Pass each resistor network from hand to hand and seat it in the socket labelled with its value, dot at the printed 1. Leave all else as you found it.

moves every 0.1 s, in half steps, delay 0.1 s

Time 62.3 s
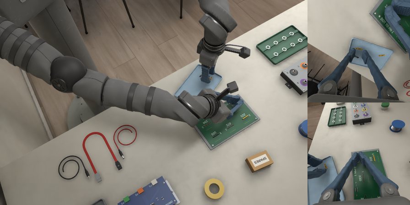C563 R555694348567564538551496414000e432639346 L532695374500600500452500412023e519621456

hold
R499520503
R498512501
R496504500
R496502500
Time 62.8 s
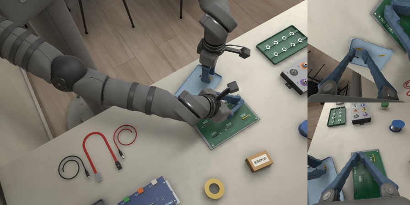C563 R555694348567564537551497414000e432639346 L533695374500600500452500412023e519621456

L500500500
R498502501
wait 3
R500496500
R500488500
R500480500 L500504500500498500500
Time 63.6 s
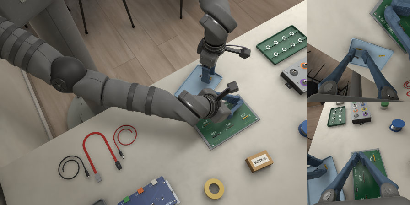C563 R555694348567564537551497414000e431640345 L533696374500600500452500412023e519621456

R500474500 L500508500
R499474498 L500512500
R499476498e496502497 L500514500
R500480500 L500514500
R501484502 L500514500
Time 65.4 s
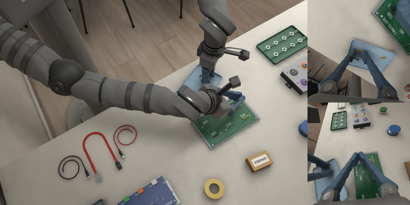C563 R555687348567564537551497414000e430641344 L533698374500600500453500412020e518623456

hold
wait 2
L498498501
R500498500500498500512 L498492501
R498494501 L498484501501502502500
R496488502499496498500 L499480498499506503500
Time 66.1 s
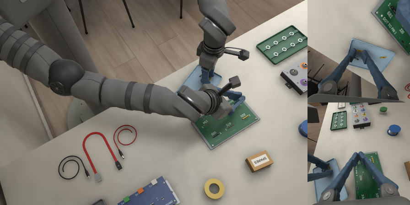C563 R555687348567564538551497414000e430640344 L532698374500600500453500412019e519622456

R495486503497492499500 L499480498498514505500
R491484505496486497500 L497480499498524508500
R489482506495480496500 L497478499495534512500
R483478507494474494500 L496476500494540515500
R480476509493472492500 L493476499493544516500
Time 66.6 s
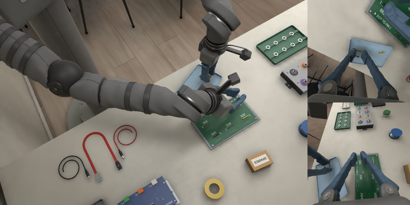C563 R553684349564564542559494419012e430639342 L532694374494600499439495421019e519620456

R475474512493472492500 L491476500491546516500
R471474514493472492500 L490474499489546517500
R468472517493470492500 L490474499489546517500
R466474517495470491500 L488472500488546516500
R464472518495470491500 L488474500486546517500
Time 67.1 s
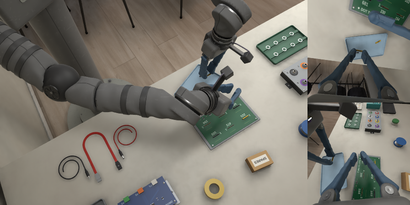C563 R548679351559563550571487431012e429639339 L530689374483599496421484441019e520617457

R461472520495472491500 L488472500485546515500
R459470520497472490500 L488474500484546516500
R457470521497472490500 L486472499483546514500
R455470522497470490500e481510483 L487474501483546514500
R455470522496470489500 L487474501481544515500
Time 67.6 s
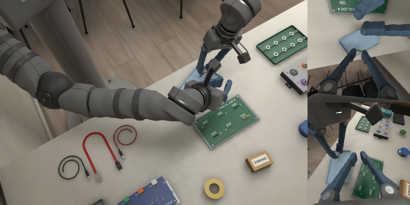C563 R540673355553561559582480446012e425640334 L528684374472596493409471471019e521615458

R454470523498470488500 L487474501480544513500
R454472523498472488500 L486474499478544514500
R454472525498472488500 L486474499477544513500
R454474523498472488500 L486474499477544513500
R454474523499472487500 L486474499477542513500
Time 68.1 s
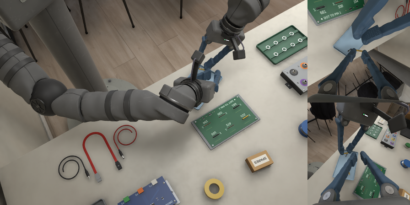C563 R531667360546558567589471465012e420643330 L525678374460591490409460507019e521613458

R454474525499472487500 L487476501475542514500
R456476524499472487500 L487476501475542514500
R457476526499472487500 L487478501473540513500
R458478523501472486500 L487478501472540511500
R458480523501472486500 L486480499470540512500
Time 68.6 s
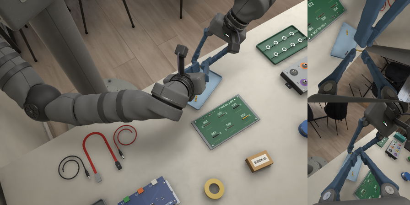C563 R522662365538555575591462482012e416643326 L522674374449585488419457539019e521612458

R461482524501474486500 L487480501470540512500
R464484522501474486500 L487480501470538512500
R468486520503474485500e497504499 L488482500467538511500
R470488521502474483500 L488482500467536511500
R472490520502474483500 L490484499467536511500
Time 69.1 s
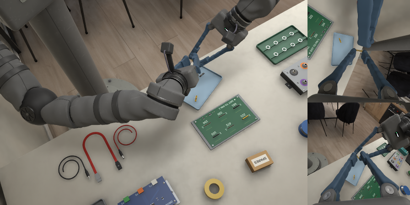C563 R516660369531551580588453496012e414644325 L520670374440579486434462565019e521612457

R477492520502474483500 L490486499466536509500
R480496518505474484500 L490488499465534510500
R486498517505474484500 L491490500464534509500
R488500516505476484500 L493490499465532510500
R493504513503478485500 L496492500466530509500
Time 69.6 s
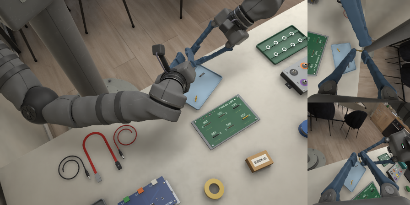C563 R511658373521546586581442511012e416643325 L518667374430570483457477587019e521613456

R496506509503482485500 L496494500470526508500
R499506507503486489500 L497496499476520506500
R501506506502490492500 L498498501481514503500
R503506505
R504506503501496497500
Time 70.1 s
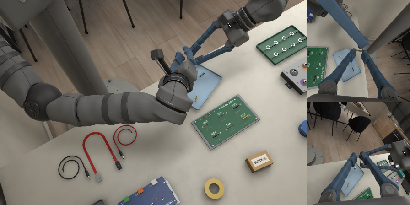C563 R511660374516543589575436517012e418641326 L517667374425564483470491595019e520614454

L500498500
R503504501
R501502502
hold
hold
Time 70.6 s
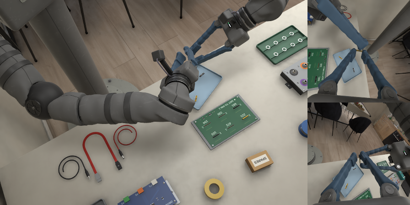C563 R511660375515542589574436518012e419640327 L517666374425564482470491595019e520614454

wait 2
R504504500501502502500
R507508501503504501500
R511510503
R511512503
R511512503
R509510504
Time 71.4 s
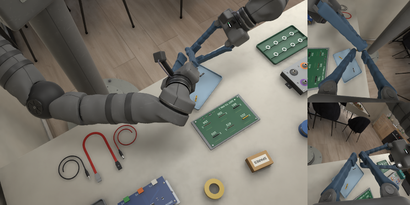C563 R513662375517541590575436516012e420641328 L517666374425564482470491595019e520614454

R506508503
R505506502
R503504501
hold
hold
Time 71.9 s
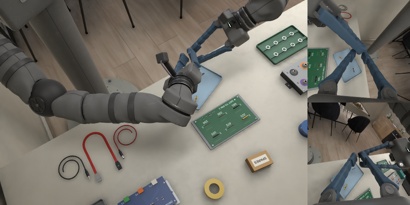C563 R514663375517541590575436516012e421641329 L517666374425564482470491595019e520614454

R500502500500502500488
hold
R500500500
hold
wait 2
L500500500500500500511
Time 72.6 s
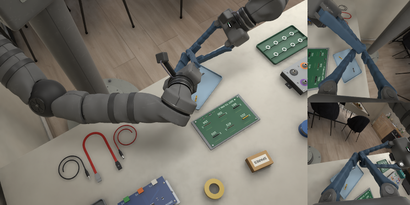C563 R514663376518541589575436515001e420641329 L517666374425564482470491595019e520614454

hold
hold
hold
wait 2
R497498499 L505500502
R495494498 L514502504
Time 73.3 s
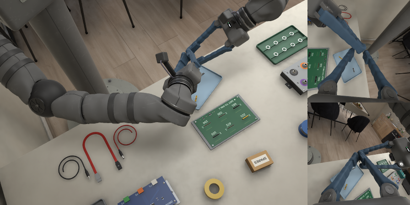C563 R514663375518541589575436515001e420641329 L517666374425564482470491595030e520614454

R493490495 L519502505502500499493
R492490493499502503500 L519502505504498500500
R493490492498504505500 L516504505510494497500
R495492491499510510500 L514506504516488496500
R498496488498516513500 L513508507523482492500
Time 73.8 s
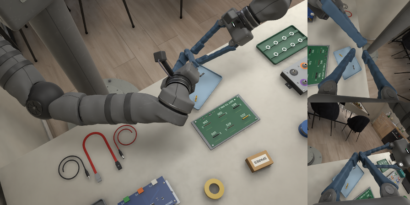C563 R513662375518542589576437514001e419642328 L520667375426565483469489594023e520613453

R499500482498520517500 L515508506529476491500
R502504478496524518500 L515510506533470489500
R504506475497526520500 L512510505534468488500
R507508471497526520500e481516495 L513514507534466488500
R509510467497528520500 L510514506533466486500
